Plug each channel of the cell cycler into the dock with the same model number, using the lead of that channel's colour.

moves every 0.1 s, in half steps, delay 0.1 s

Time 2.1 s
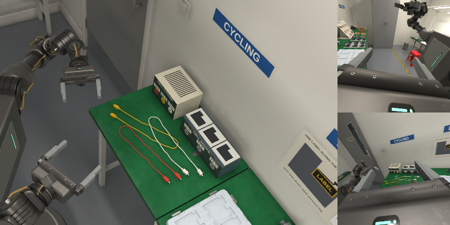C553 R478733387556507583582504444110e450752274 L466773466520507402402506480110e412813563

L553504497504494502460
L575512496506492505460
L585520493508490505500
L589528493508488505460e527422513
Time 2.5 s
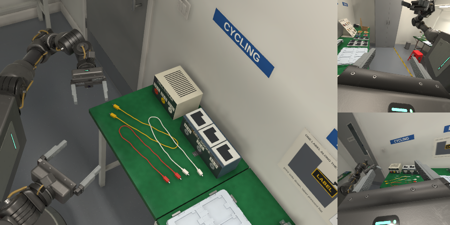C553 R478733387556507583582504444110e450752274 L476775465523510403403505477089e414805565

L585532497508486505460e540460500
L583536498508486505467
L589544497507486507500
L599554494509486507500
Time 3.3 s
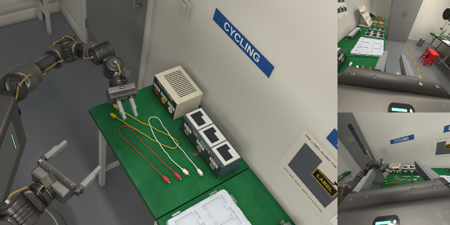C553 R478733387556507583582504444110e450752274 L513793463539523411408500460034e438805558

L601566494509484507500
L603570495509484507500
L601570494511484507500
L601570494511484507500
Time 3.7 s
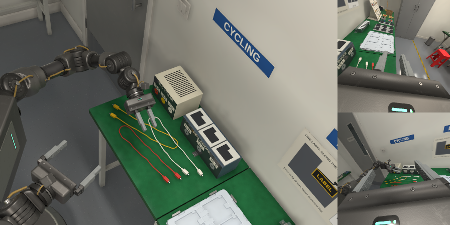C553 R478733387556507583582504444110e450752274 L532806462545531416412499452034e450810549

L599570494511484507500
L599574494509482507500
L597574494509482507500
L597574494509484507500
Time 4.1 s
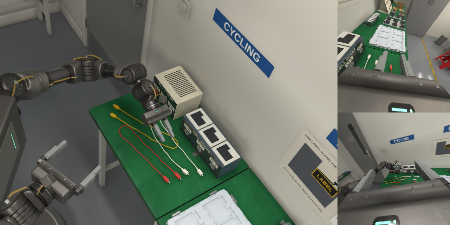C553 R478733387556507583582504444110e450752274 L552820460552539424418498443034e461812539

L597576494509484507500
L595578494509484507500
L591582493511482507500
L589584493511482507500
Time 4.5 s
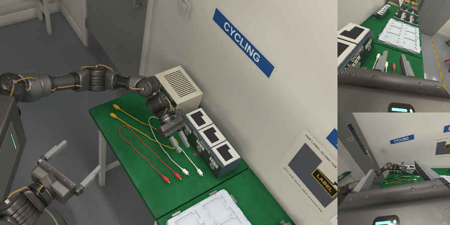C553 R478733387556507582582504444110e450752274 L570835459556546432423498436034e472813527

L585588493509482507500
L579592490509484507500
L561586490509486507500
L537568490508488505500
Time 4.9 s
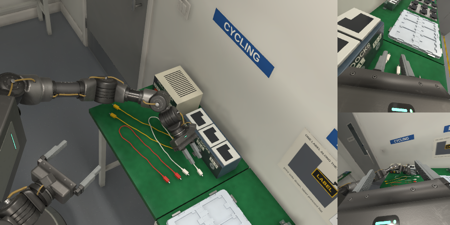C553 R478733387556507582582504444110e450752274 L586852457560554441430499428034e482812511

L517544494
hold
L502506502
hold
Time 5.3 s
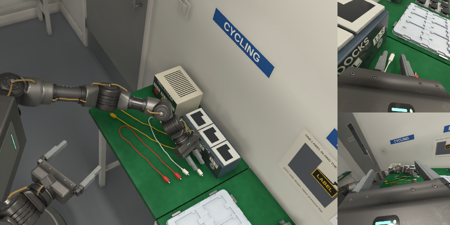C553 R478733387556507583583504444110e450752274 L589860456562556445433500425034e485812502

hold
hold
L500500500
L506510497
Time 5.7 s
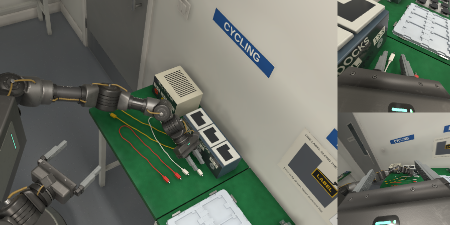C553 R478733387556507583583504444110e450752274 L589860456562556445433500425034e485812502

L513522491
L516532486
L515536490500498500500
L509530493
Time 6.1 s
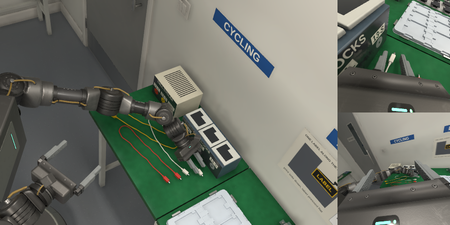C553 R478733387556507583582504444110e450752274 L592865454562556445433500425034e487811496

L504522498
hold
hold
L500500500
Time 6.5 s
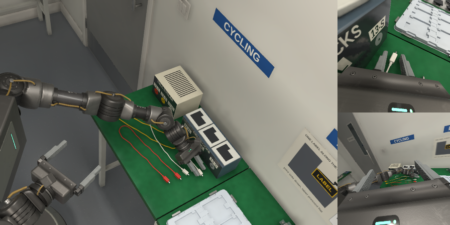C553 R478733387556507583583504444110e450752274 L593868454562556445434500425034e489810489

hold
hold
L500500500500500500466
hold
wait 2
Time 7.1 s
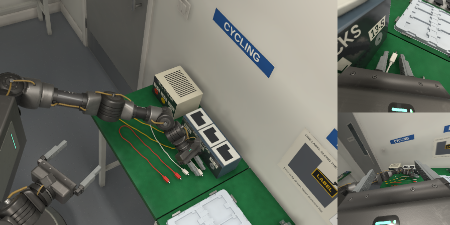C553 R478733387556507583583504444110e450752274 L593868454562556445434500425023e489810488

hold
hold
hold
hold
L498480500500496500500
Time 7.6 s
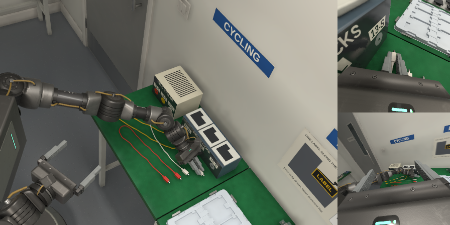C553 R478733387556507583583504444110e450752274 L593868454562556445434500425013e489810488

L496458504500490500500
L488438517500482500500e459548584
L479434530498474500500e454552580
L467438547498468498500e445552583
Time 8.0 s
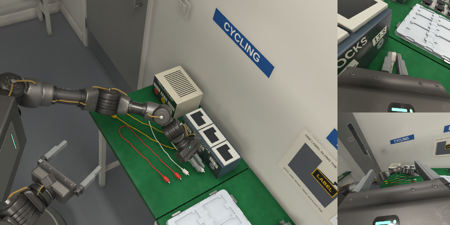C553 R478733387556507583583504444110e450752274 L591860455566556451441500419013e485815499

L456448560500464498500e443544581
L446460571500462498500e442540576
L442472576500462500500e443534568
L442480578500462500500
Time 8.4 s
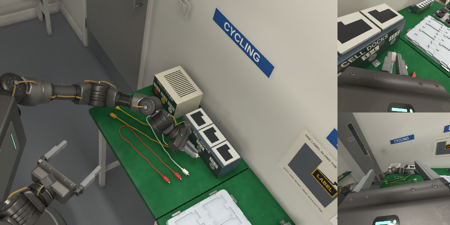C553 R478733387556507583583504444110e450752274 L582851468577556469462500407013e474824514

L443486581500462500500
L443492581500462500500
L441496582500460500500
L443498581500460500500
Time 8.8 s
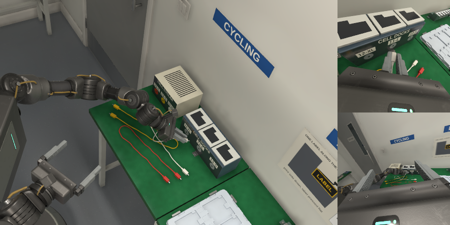C553 R478733387556507583583504444110e450752274 L571848484583555490488500401013e464828526

L443500583500460500500
L447504583500462500500
L447508583500462500500e459512526
L449514583500460500500e460514522
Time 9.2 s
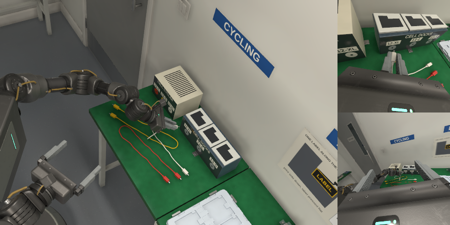C553 R478733387556507583583504444110e450752274 L560849500583555511514499401013e455830534

L449518585502460500500e462512522
L455526584502460500500
L463538585502460500500
L479544570500466500500
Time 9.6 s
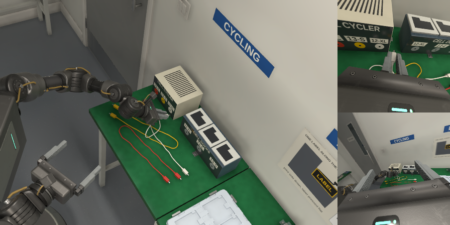C553 R478733387556507583583504444110e450752274 L551852517577555533540500408013e447832539

L497544546500474500500
L508532523500484500500
L507516509
hold
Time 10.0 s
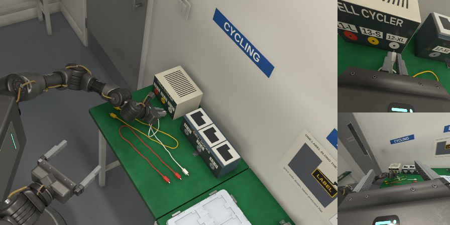C553 R478733387556507583582504444110e450752274 L550860525570555545554500416013e446830541

hold
hold
hold
hold
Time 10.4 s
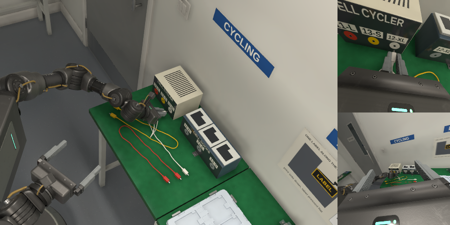C553 R478733387556507583583504444110e450752274 L550860526570555545554500416013e447829541

hold
hold
hold
hold
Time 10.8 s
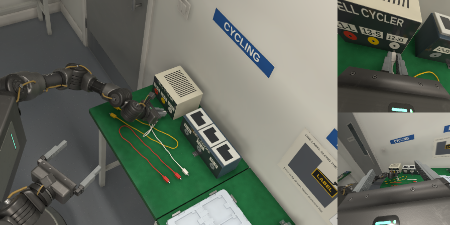C553 R478733387556507583583504444110e450752274 L550860525570555545554500416013e447830541

hold
L508500505500500502500
L513500511
L517500514498500502500
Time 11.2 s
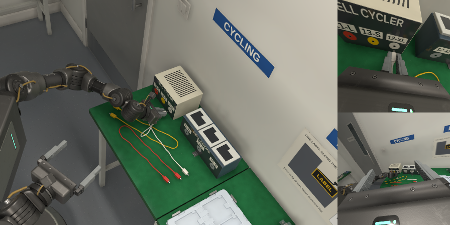C553 R478733387556507583583504444110e450752274 L551860526570555545554500416013e447830541

L515500512
L515500510
L515500510
L517500512
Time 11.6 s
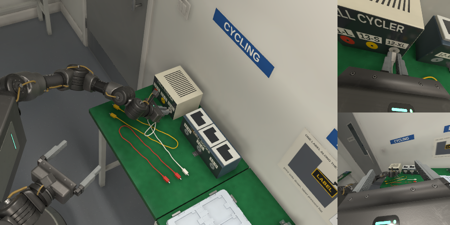C553 R478733387556507583583504444110e450752274 L554860528570556545554500416013e448829540

L523500514
L526500517
L526500517
hold
